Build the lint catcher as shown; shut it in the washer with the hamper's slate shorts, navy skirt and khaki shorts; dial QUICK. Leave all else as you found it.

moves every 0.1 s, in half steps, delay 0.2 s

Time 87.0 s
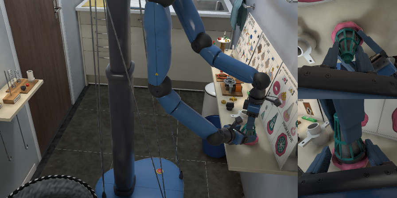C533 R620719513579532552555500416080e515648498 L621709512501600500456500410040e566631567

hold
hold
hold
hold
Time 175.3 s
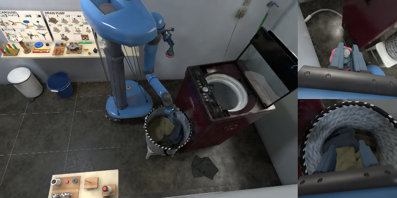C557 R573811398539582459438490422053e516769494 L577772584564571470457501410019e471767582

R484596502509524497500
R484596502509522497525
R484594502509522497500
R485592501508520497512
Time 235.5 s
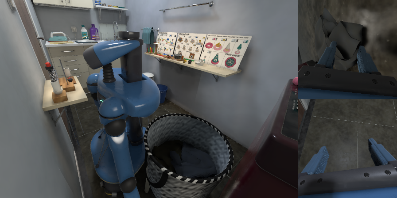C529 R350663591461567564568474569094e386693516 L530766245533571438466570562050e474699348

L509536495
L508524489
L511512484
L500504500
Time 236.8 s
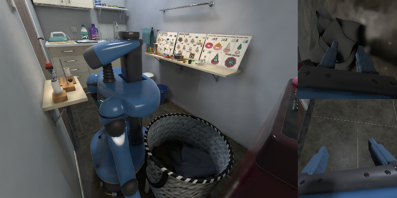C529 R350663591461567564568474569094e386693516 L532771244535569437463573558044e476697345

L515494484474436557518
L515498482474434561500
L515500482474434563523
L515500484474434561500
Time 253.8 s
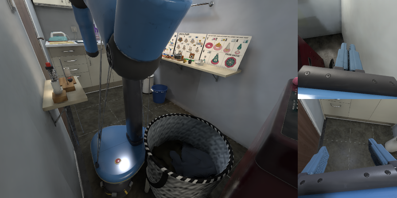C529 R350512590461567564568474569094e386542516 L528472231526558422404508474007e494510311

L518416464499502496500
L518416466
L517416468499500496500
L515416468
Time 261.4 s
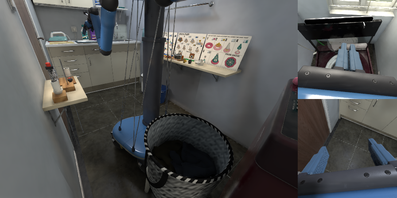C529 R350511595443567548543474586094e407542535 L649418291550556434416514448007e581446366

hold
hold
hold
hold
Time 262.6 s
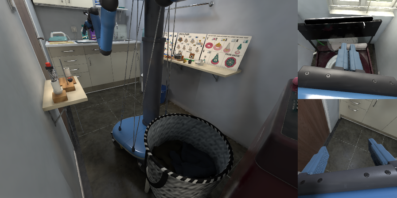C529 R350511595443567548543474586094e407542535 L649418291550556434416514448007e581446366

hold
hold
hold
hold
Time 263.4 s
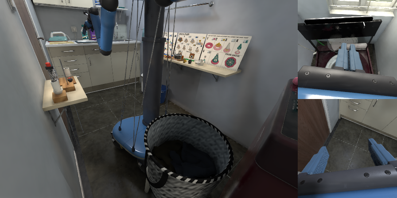C529 R350511595443567548543474586094e407542535 L648418291550556434416514448007e581446366

hold
hold
hold
hold
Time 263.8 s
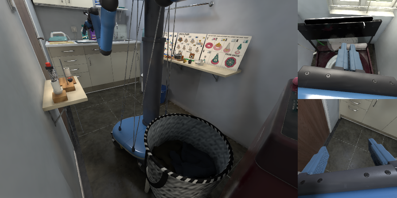C529 R350511595443567548543474586094e407542535 L649418291550556434416514448007e581446366

hold
hold
hold
hold
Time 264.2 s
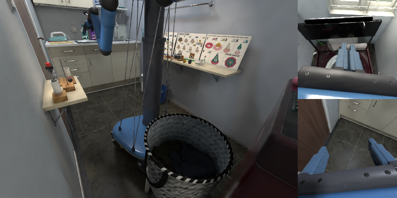C529 R350511595443567548543474586094e407542535 L649418291550556434416514448007e581446366

hold
hold
hold
hold
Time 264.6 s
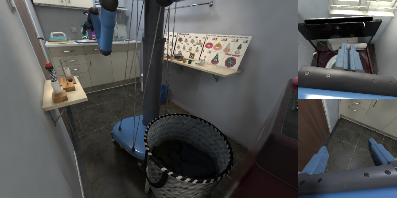C529 R350511595443567548543474586094e407542535 L648418291550556434416514448007e581446366

hold
hold
hold
hold
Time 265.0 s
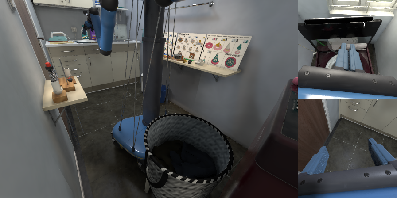C529 R350511595443567548543474586094e407542535 L649418291550556434416514448007e581446366

hold
hold
hold
hold
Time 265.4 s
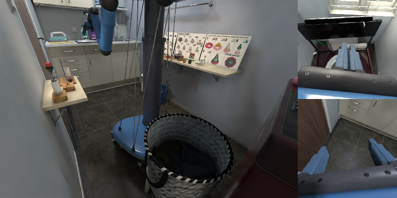C529 R350511595443567548543474586094e407542535 L648418291550556434416514448007e581446366

hold
hold
hold
hold
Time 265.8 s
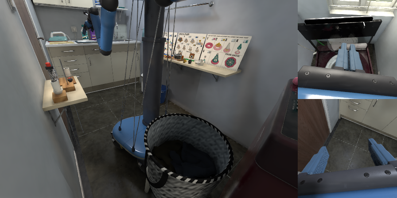C529 R350511595443567548543474586094e407542535 L648418291550556434416514448007e581446366

hold
hold
hold
hold
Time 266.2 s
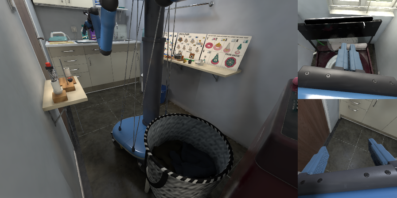C529 R350511595443567548543474586094e407542535 L648418291550556434416514448007e581446366

hold
hold
hold
hold
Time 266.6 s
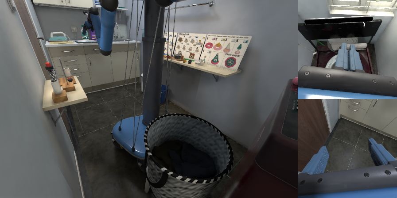C529 R350511595443567548543474586094e407542535 L648418291550556434416514448007e581446366

hold
hold
hold
hold
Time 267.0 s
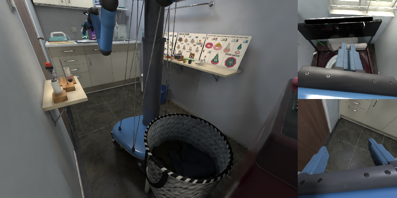C529 R350511595443567548543474586094e407542535 L648418291550556434416514448007e581446366

hold
hold
hold
hold
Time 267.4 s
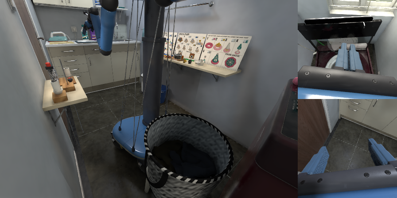C529 R350511595443567548543474586094e407542535 L648418291550556434416514448007e581446366

hold
hold
hold
hold
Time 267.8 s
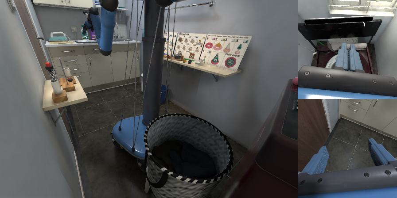C529 R350511595443567548543474586094e407542535 L648418291550556434416514448007e581446366

hold
hold
hold
hold
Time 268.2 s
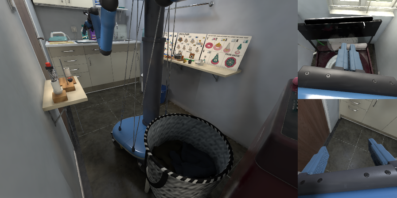C529 R350511595443567548543474586094e407542535 L648418291550556434416514448007e581446366

hold
hold
hold
hold
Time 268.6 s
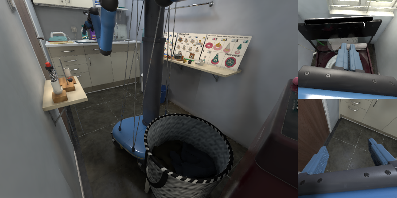C529 R350511595443567548543474586094e407542535 L648418291550556434416514448007e581446366

hold
hold
hold
hold
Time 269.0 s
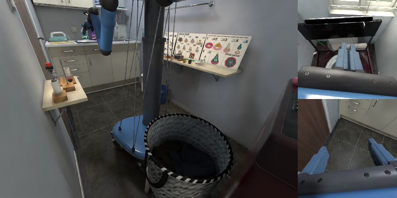C529 R350511595443567548543474586094e407542535 L648418291550556434416514448007e581446366

hold
hold
hold
hold
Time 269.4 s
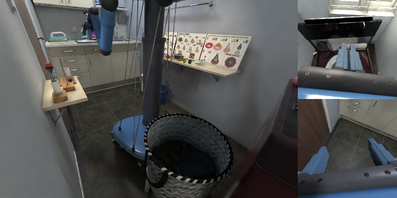C529 R350511595443567548543474586094e407542535 L648418291550556434416514448007e581446366

hold
hold
hold
hold
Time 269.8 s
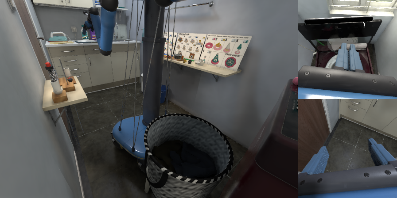C529 R350511595443567548543474586094e407542535 L648418291550556434416514448007e581446366

hold
hold
hold
hold
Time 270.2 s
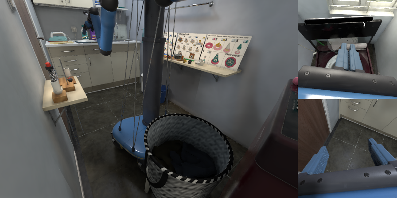C529 R350511595443567548543474586094e407542535 L648418291550556434416514448007e581446366

hold
hold
hold
hold
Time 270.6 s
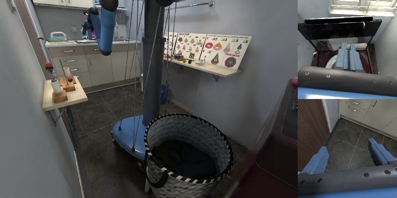C529 R350511595443567548543474586094e407542535 L648418291550556434416514448007e581446366

hold
hold
hold
hold
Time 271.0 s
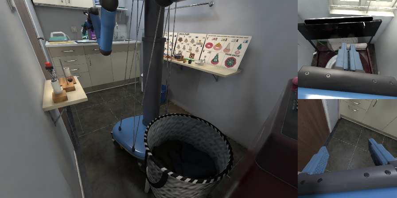C529 R350511595443567548543474586094e407542535 L648418291550556434416514448007e581446366

hold
hold
hold
hold
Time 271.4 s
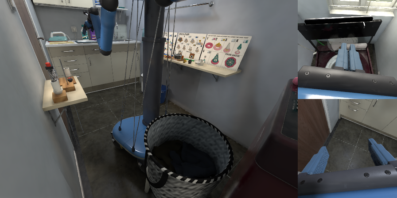C529 R350511595443567548543474586094e407542535 L648418291550556434416514448007e581446366

hold
hold
hold
hold
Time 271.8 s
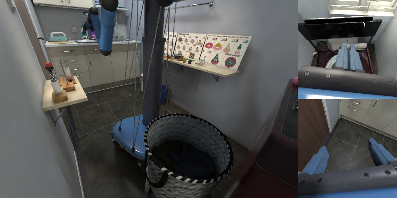C529 R350511595443567548543474586094e407542535 L648418291550556434416514448007e581446366

hold
hold
hold
hold
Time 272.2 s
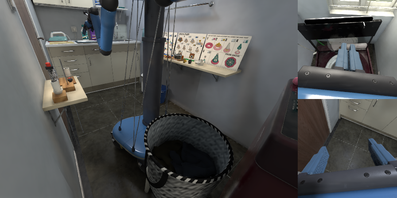C529 R350511595443567548543474586094e407542535 L648418291550556434416514448007e581446366

hold
hold
hold
hold
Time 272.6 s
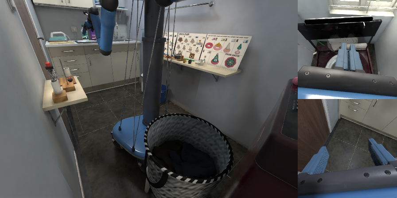C529 R350511595443567548543474586094e407542535 L648418291550556434416514448007e581446366

hold
hold
hold
hold
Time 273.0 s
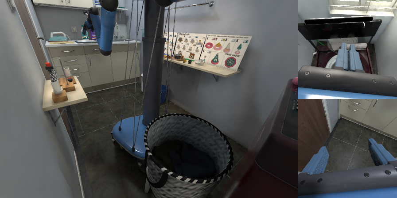C529 R350511595443567548543474586094e407542535 L648418291550556434416514448007e581446366

hold
hold
hold
R485508467498490502500 L517524509500498500500
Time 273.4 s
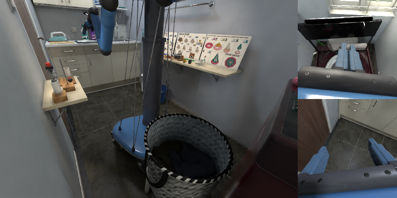C529 R350511595443567548543474586094e407542535 L648418291550556434416514448007e581446366

R470514434495482503500 L534552516500496498500
R468514424495480505500 L542566515502496498500
R470514424493478505500 L538568514
R468516424493478505500 L526570512500498500500
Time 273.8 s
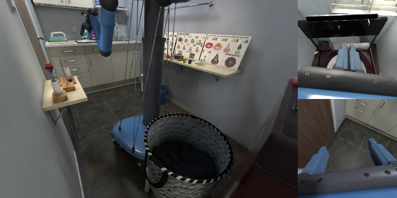C529 R345514586438567542536477590094e407543532 L653426293552556435417515446007e583451367

R466516425493478505500 L517574509500496500500
R466516425493478503500 L509582506
R466516425495478503500 L502588502502500500500
R468516422495478505500 L498590498502500502500
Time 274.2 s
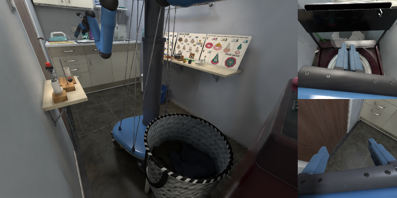C529 R338517569430566528521482596094e409546525 L659442295553556437418515445007e586465368

R472514422493478505500 L498590498
R476512423493478505500 L500590500
R478510423493476503500 L500590500502500502500
R482508422493474503500 L498588500
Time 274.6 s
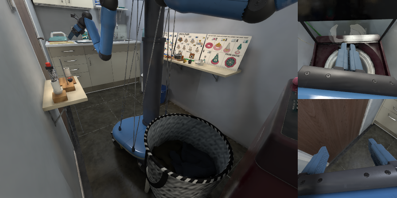C529 R332520554425565515508486599094e411549518 L659461295553557437418515445007e584482370

R487508421493474503500 L496588501502498502500
R489506419494474501500 L498588502501498504500
R493504418494472501500 L498590500503500505500
R497502416492470501500 L498592502503500505500
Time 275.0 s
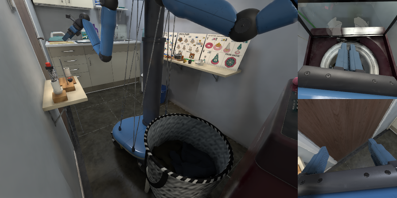C529 R328522534422563495487491599094e413550513 L659484294552559438418514444007e581496372

R502500415492470501500 L496592501503498505500
R504500415494470501500 L496590501505498505500
R504500415494470501500 L496590501507500507500
R504500415494470499500 L496590501507500507500
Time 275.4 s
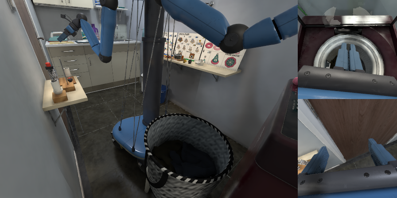C529 R328522515425562475465496594094e413551510 L658504294550562440418513444007e577506375

R504500424494472499500 L495592503507498507500
R502500454496484499500 L493590503507498507500
R500500486498494500500 L493588503507498507500
L495588503507498509500
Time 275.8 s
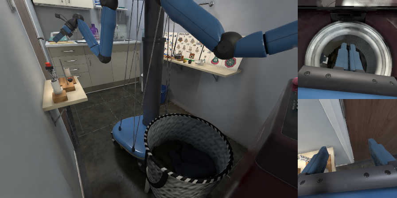C529 R329522497433561458447499585094e413551507 L657525295547568444418511444007e574512377

L495586505507500509500
L495582505507500507500
L493582505509498508500
L493580505509498508500
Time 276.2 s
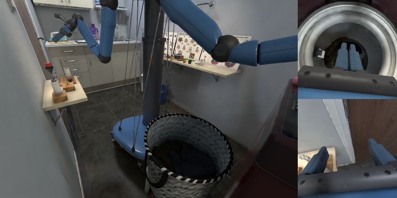C529 R329522497433560457446500584094e413551507 L656545295543574448417509445007e573515378

L493578505507498507500
L493578505507498509500
L495572503507500509540
L498542502505500505540
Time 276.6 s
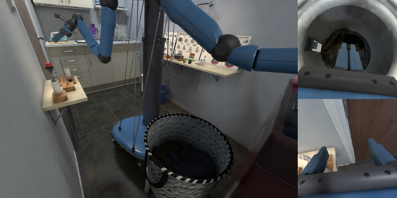C529 R329522497433560457446500584094e413551507 L655563296539579453418507444007e573515378

L500512502502500500540
L498498502500500500540
L498498502500500500540
L500500500500500500540
